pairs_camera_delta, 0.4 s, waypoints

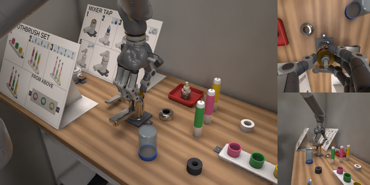R -5 -6 903, 2 83 56, -72 40 -57, 42, tips 0 -29 174, 30 19 175, 0 37 178, -30 20 174. Base. Camera 616, -2 -83 -56

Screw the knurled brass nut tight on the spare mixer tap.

position x=+1 y=-1 z=-1 rotation rx=+0.5 ry=+8.8 rz=+5.8 grip=-15 thumb thumb_x=+0 thumb_y=+27 thumb_z=-11 index index_x=+0 index_y=-6 index_z=-2 middle middle_x=+0 middle_y=-30 middle_z=-8 ring ring_x=+0 ring_y=-6 ring_z=-2 | base forward=+0 left=+0 turn_left=+0.0
